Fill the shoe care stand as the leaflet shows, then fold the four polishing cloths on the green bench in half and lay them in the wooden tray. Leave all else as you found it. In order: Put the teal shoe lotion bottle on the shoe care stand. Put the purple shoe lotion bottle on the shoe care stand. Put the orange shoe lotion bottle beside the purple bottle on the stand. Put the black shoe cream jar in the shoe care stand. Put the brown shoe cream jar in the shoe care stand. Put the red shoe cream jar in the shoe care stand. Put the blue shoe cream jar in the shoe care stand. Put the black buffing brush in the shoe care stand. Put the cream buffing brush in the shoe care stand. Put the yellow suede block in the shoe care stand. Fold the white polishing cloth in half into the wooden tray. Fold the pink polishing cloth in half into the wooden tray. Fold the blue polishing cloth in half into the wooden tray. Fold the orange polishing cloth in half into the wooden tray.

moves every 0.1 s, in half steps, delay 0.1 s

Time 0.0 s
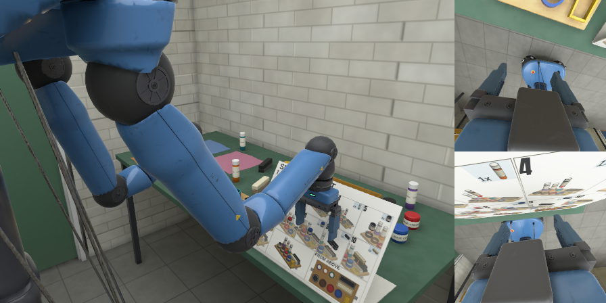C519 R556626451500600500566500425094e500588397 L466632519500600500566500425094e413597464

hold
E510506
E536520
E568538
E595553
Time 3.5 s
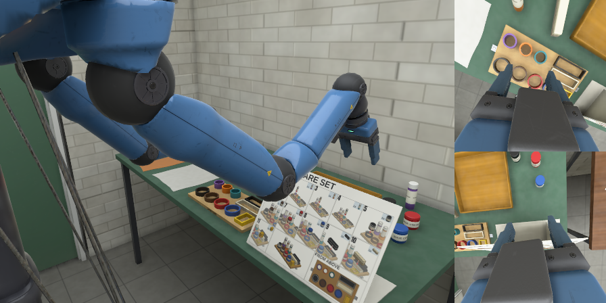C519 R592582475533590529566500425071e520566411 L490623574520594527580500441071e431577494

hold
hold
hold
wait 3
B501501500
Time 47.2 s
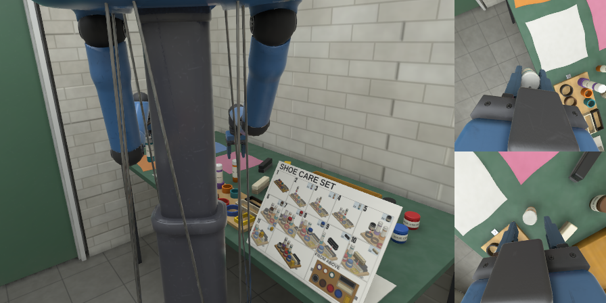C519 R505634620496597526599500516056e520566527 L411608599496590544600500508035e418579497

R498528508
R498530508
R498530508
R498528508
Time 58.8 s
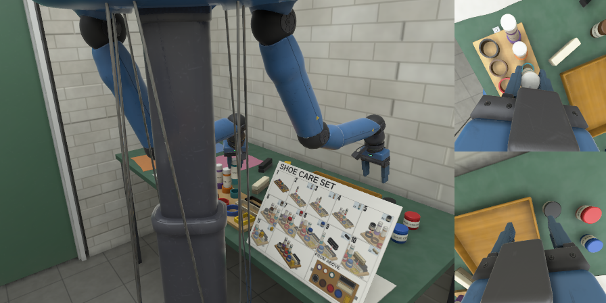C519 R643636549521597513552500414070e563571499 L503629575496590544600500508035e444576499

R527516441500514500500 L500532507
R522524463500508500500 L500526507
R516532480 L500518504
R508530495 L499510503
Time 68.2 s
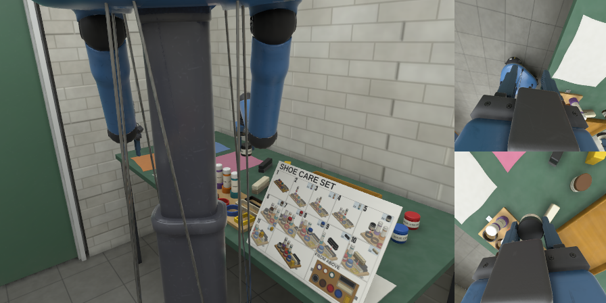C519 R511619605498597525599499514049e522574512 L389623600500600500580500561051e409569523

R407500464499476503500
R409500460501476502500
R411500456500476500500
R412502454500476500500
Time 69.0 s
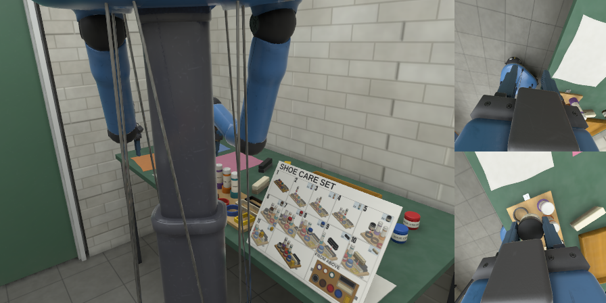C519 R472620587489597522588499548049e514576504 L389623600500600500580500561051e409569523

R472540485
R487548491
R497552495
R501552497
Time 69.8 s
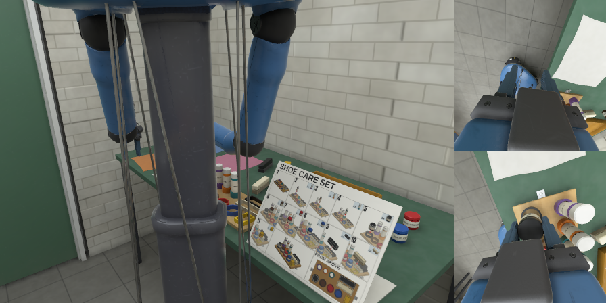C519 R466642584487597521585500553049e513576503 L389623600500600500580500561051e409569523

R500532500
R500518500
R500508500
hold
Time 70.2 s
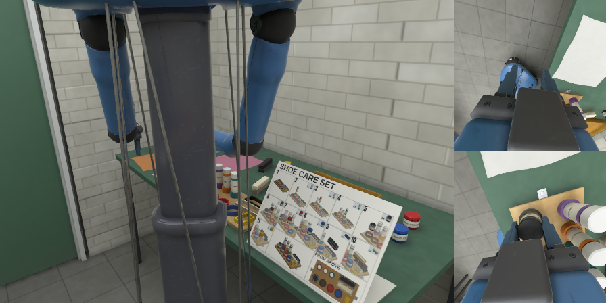C519 R466648584487597521585500553049e513576504 L389623600500600500580500561051e409569523

hold
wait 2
R501502497
R501504497
R500508500
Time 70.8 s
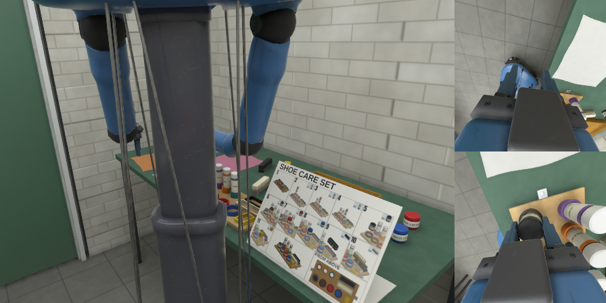C519 R466649584487597521585500552049e513576503 L389623600500600500580500561051e409569523

R500508500
R500508500
R500506500
R500504500
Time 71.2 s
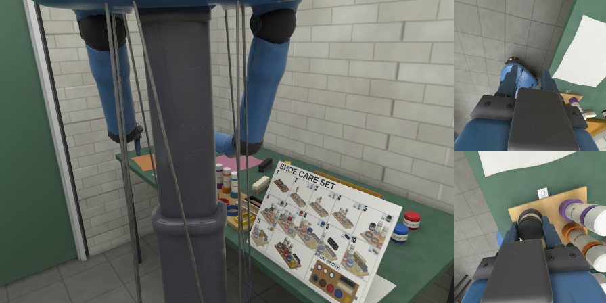C519 R466651584487597521585500552049e512576504 L389623600500600500580500561051e409569523

hold
hold
hold
R501502497
R502506499
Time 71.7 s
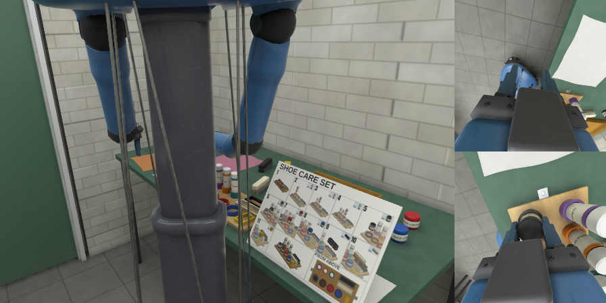C519 R466652584487597521585500552049e512576504 L389623600500600500580500561051e409569523

R500510500
R500510500
R499508498
R500506500
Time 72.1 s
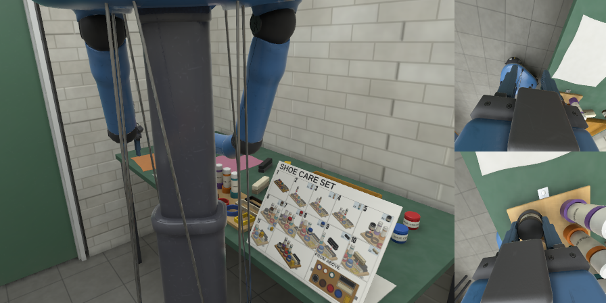C519 R466654584487597521585500552049e512576505 L389623600500600500580500561051e409569523

R500504500
hold
hold
hold
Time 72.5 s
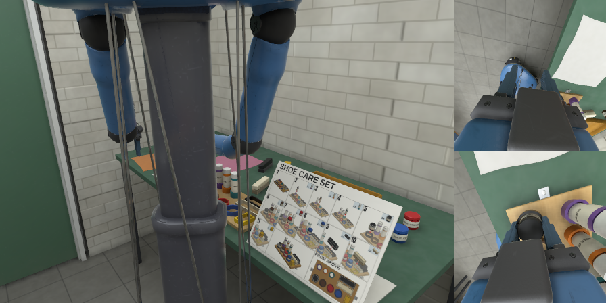C519 R466655584487597521585500553049e512576505 L389623600500600500580500561051e409569523

R502500499500500500515
hold
hold
R499498498
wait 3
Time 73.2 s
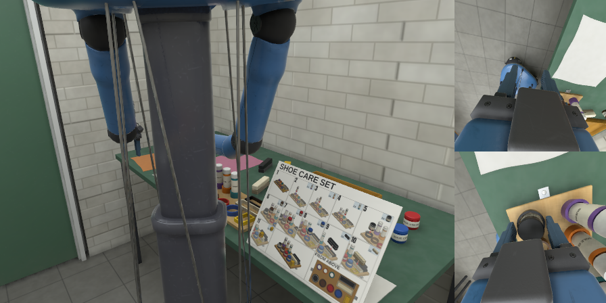C519 R466655584487597521585500552064e512576505 L389623600500600500580500561051e409569523

hold
R500490500
R502478499
R502462499
R502450499
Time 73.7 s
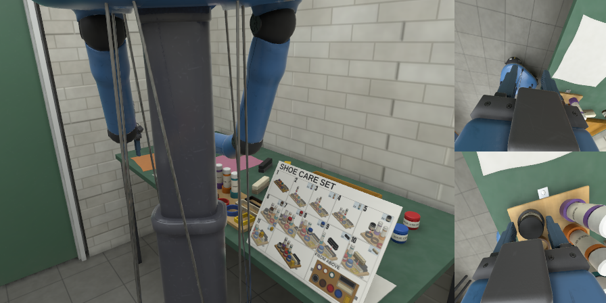C519 R466652584487597521585500553064e512576504 L389623600500600500580500561051e409569523

R500438500
R501434497
R501432497
R504432500
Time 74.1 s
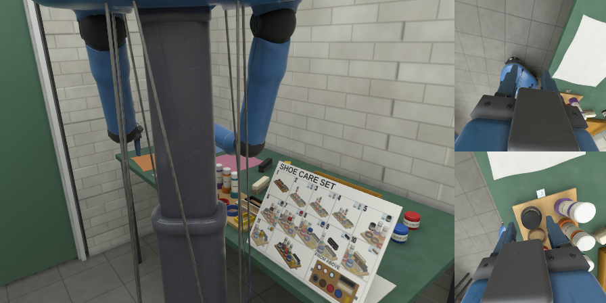C519 R467636584487597522585500552064e514577501 L389623600500600500580500561051e409569523

R515436509500502500500
R529444520500506500500
R549460533500514500500
R568476545500520500503
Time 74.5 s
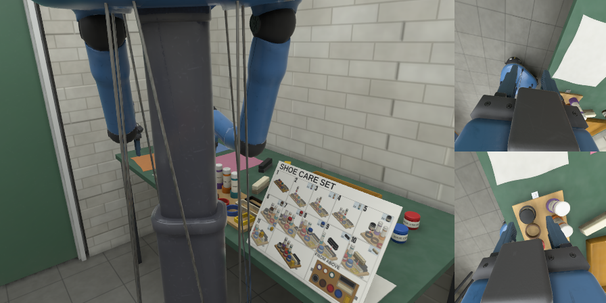C519 R473624588488597522588500548064e515577503 L389623600500600500580500561051e409569523

R577486551502522499500
R579492554502524499504
R579494554503524501500
R581494551503522501500
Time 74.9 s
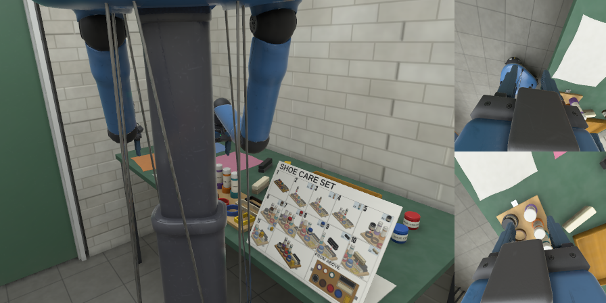C519 R490622599492596525595500532068e518575509 L389623600500600500580500561051e409569523

R582494548502522499500
R584496547502524499500
R586500543503524501500
R587502540503522501503
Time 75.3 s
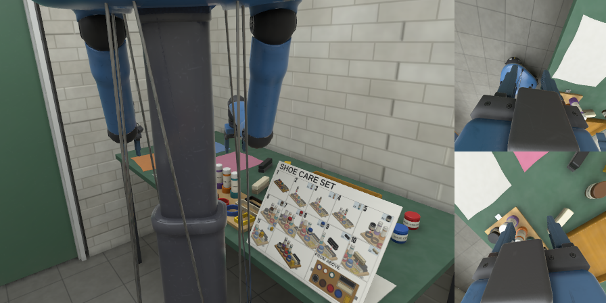C519 R509621610496596527599500514068e522573515 L389623600500600500580500561051e409569523

R589504536502520499500
R590504531502518499500
R591506528502518499500
R591510525502518499500
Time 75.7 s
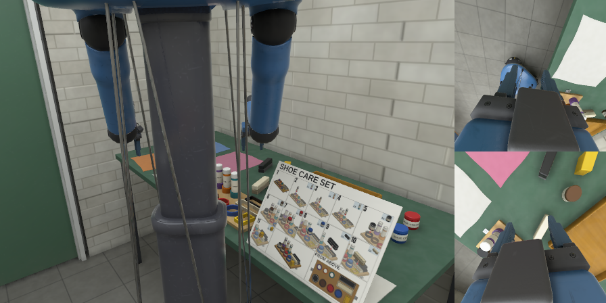C519 R526622616500596529600500502071e527571519 L389623600500600500580500561051e409569523

R592512523503518501500
R591512521504520500500
R586510517503518498500
R578508515502516499500
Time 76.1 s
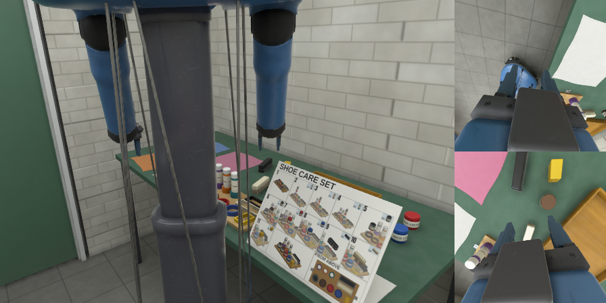C519 R547625621504595530599500487071e533568524 L389623600500600500580500561051e409569523

R561508514502512499500
R544506510502508499500
R527502505500506500500
R513500501
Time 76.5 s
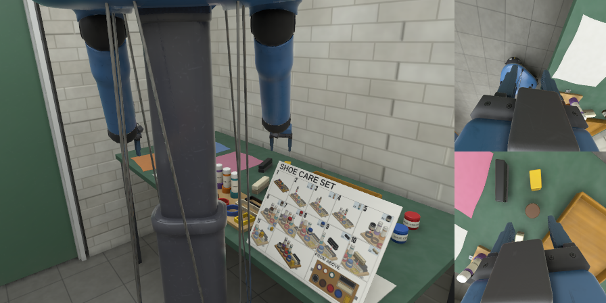C519 R559627624506595530598500479071e539565528 L389623600500600500580500561051e409569523

R504500500
hold
R500498500
hold
R500500500 L500500500
R500508500e499510498 L500508500e500510500
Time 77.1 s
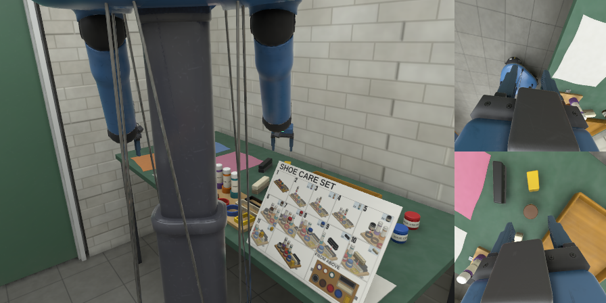C519 R560627624507595530598500479071e539565528 L389623600500600500580500561051e409569523

R500524500e499526498 L500524500e500526500
R500540500e499540498 L500540500e500538500
R500550500e500542500 L500550500e500544500
R500552500e500542500 L500550500e502542499
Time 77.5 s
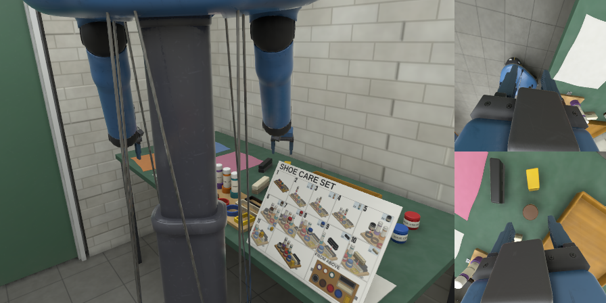C519 R560634624507595530598500479071e539572528 L389630600500600500580500561051e409577523

R500546500e500542500 L500546500e502542499
R500538500e499542498 L499540498e500542500
R500526500e499542498 L499528498e500542500
R499512498e499526498 Le500524500
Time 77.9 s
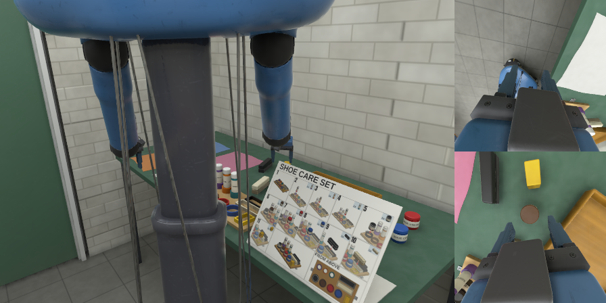C519 R560643624507595530598500479071e539579528 L389639600500600500580500561051e409584523

L500500500
hold
hold
hold
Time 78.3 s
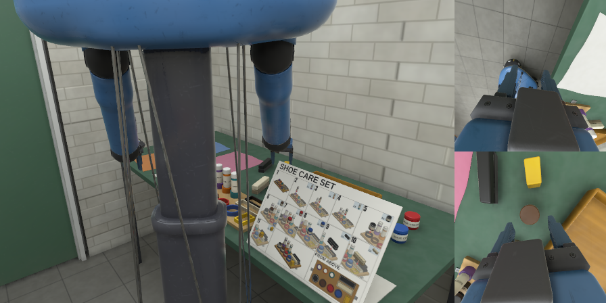C519 R560644624507595530598500479071e539582528 L389640600500600500580500561051e409587523

R502510503
R501518506
R501524509
R501528509502500499497
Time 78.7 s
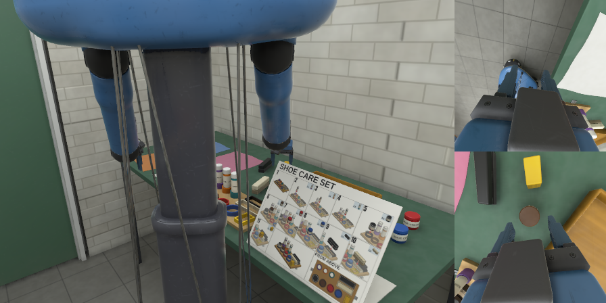C519 R560648625506595530598500479071e539581530 L389640600500600500580500561051e409587523

R503532508
R501532509
R502528511
R501528509
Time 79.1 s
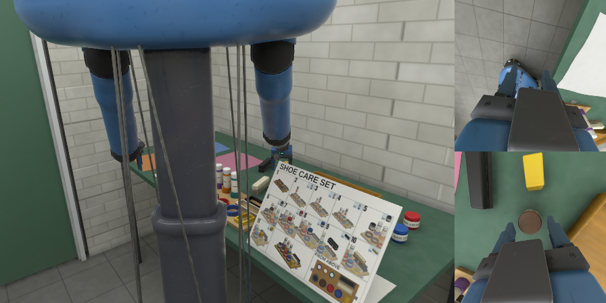C519 R560655627507595530598500479068e540578534 L389640600500600500580500561051e409587523

R503524508
R501518506
hold
R500502500
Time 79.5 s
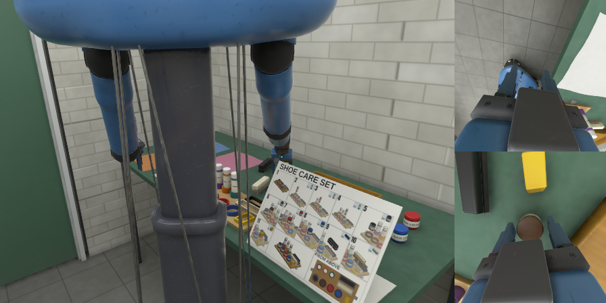C519 R561659629507595531598500479068e541574538 L389640600500600500580500561051e409587523

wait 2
R500498500
hold
R500500500500500500460
R499500498500500500460
R500498500500500500460
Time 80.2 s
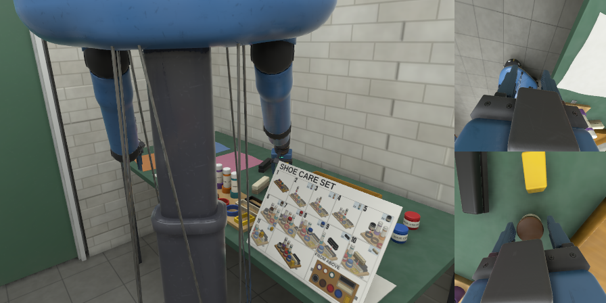C519 R561659629507595531598500479068e541575538 L389640600500600500580500561051e409587523

hold
hold
R499500498500500500460
R499500498500500500490
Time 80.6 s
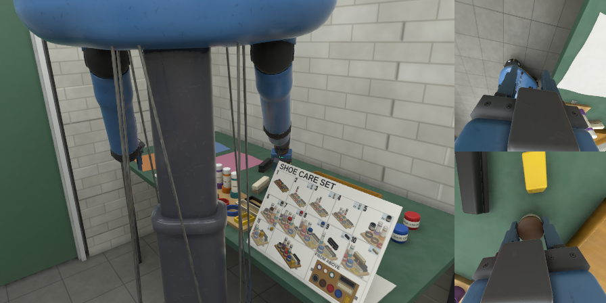C519 R561659629507595531598500479049e541574538 L389640600500600500580500561051e409587523

R499500498500500500490
R500500500500500500490
hold
hold
hold
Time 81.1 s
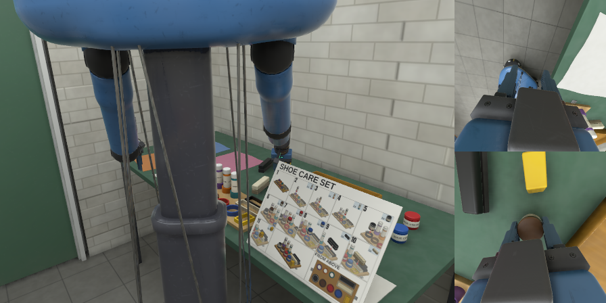C519 R561659629507595531598500479049e541574538 L389640600500600500580500561051e409587523

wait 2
R502496499 L500496500
R500482500e500484500 L500484500e500484500
R500464500e500466500 L500466500e500466500
R500450500e499458498 L500452500e500458500
R501446497e499464494 L501446497e500458500
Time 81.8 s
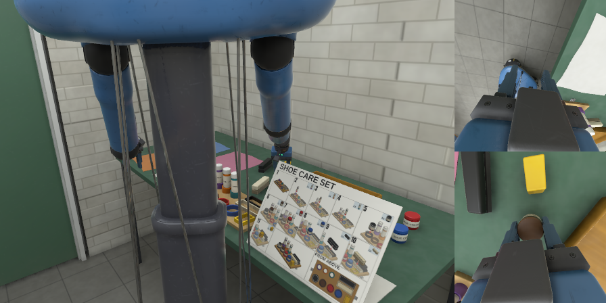C519 R561655629507595531598500479049e541571538 L389636600500600500580500561051e409583523

R499452498e501462497 L501452497e500460500
R499460498e500460500 L499460498e500460500
R500464500e501458502 L500466500e500460500
R500476500e503456508 L500476500e502464499
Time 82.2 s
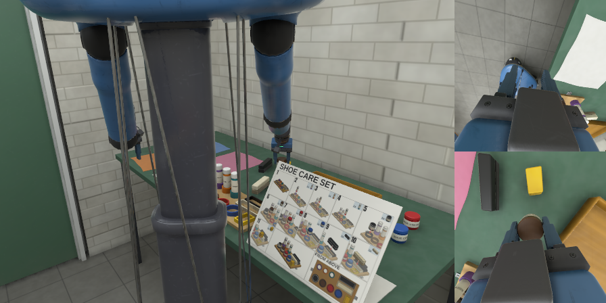C519 R561643629507595531598500479049e541560537 L389625600500600500580500561051e409572523

hold
hold
L500500500
hold
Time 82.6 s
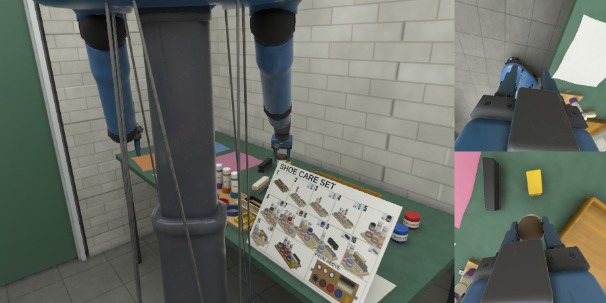C519 R561642629507595531598500479049e541557538 L389623600500600500580500561051e409569523

hold
R493494497
R483488492500498500500
R469478484500494500500
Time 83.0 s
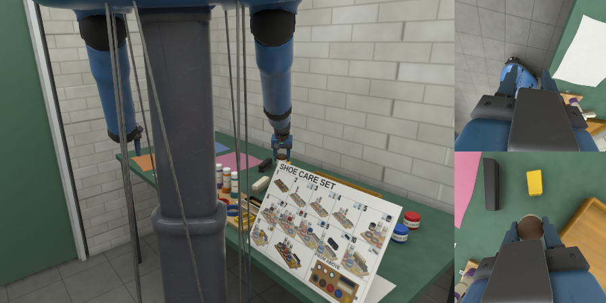C519 R560641628507595531598500479049e540559536 L389623600500600500580500561051e409569523

R457470477500492500500
R443462472500490500500
R430458468498486501500
R426456464498486501500
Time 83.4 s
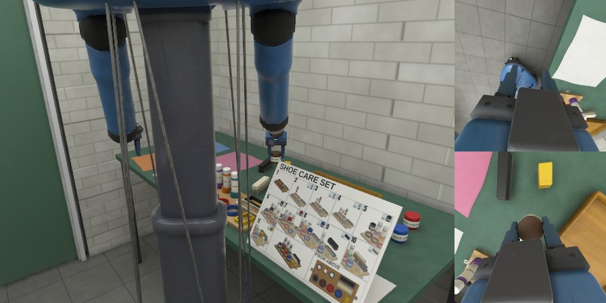C519 R549634623505595531599500486049e534567525 L389623600500600500580500561051e409569523

R423456461500486500500
R421460457500484500500
R420466456498484501500
R419472454498482501500
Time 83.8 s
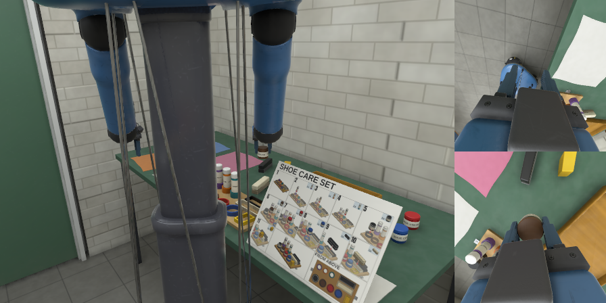C519 R534626616502595531600499496049e529572517 L389623600500600500580500561051e409569523

R419476449498480501500
R419484447501480502500
R420488444501482502500
R422492443498482501500
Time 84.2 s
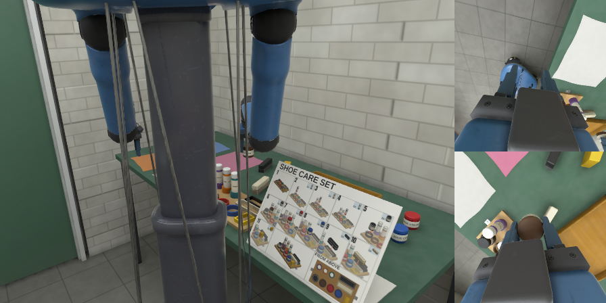C519 R514620603497595531599500511049e524577505 L389623600500600500580500561051e409569523

R422492440498480501500
R423494437500478500500
R426496435500476500500
R428498434500474500500
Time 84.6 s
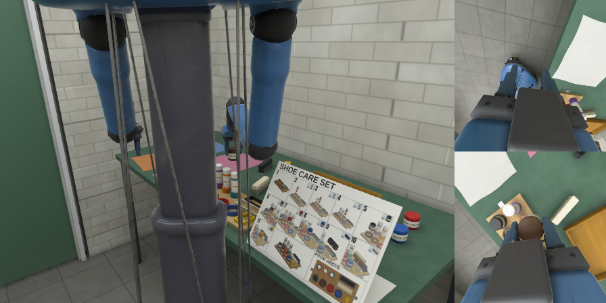C519 R497619590492595530596499527049e522579495 L389623600500600500580500561051e409569523

R430500433500474500500
R435504434498474501500
R441510440499476503500
R456524457501482502500
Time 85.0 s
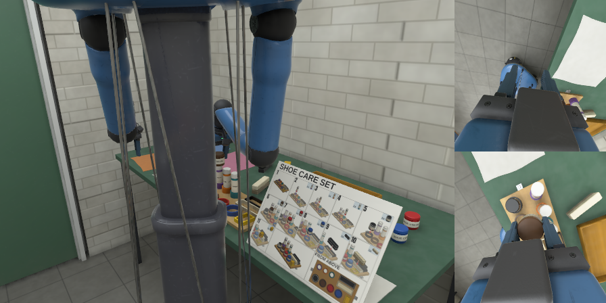C519 R484619577487595528590499543049e523580489 L389623600500600500580500561051e409569523

R473538472500490500500
R486546485
R494550494
R500550500
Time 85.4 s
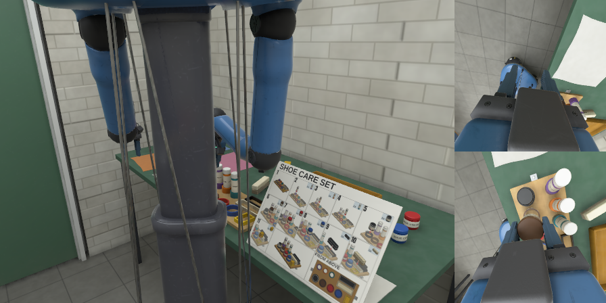C519 R477628570485595527586500551049e524581484 L389623600500600500580500561051e409569523

R502550499
R502550499
R502550499
R500548500
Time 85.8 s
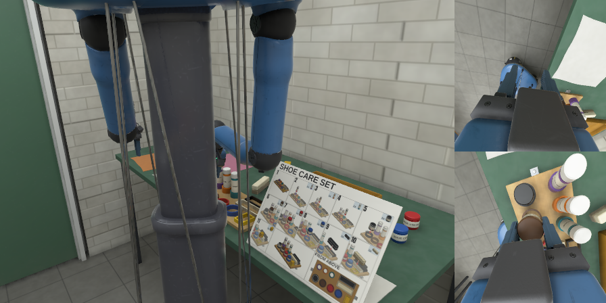C519 R477640570484595527586500551049e524581484 L389623600500600500580500561051e409569523

R500544500
R500532500
R500518500
hold
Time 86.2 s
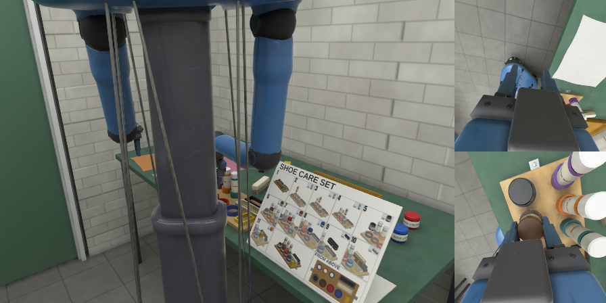C519 R477648570484595527586500551049e524581484 L389623600500600500580500561051e409569523

hold
hold
hold
R501504497
R501508497
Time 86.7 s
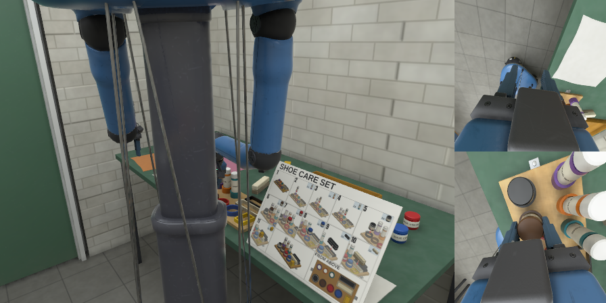C519 R477649570484595527586500551049e524581484 L389623600500600500580500561051e409569523

R499508498
R500508500
R500508500
R500508500
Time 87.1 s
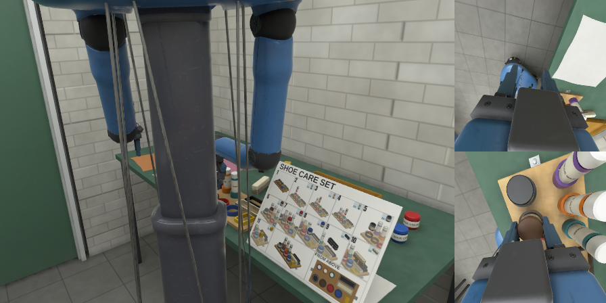C519 R477651570484595527586500551049e524581485 L389623600500600500580500561051e409569523

hold
hold
hold
R502504499
R502508499
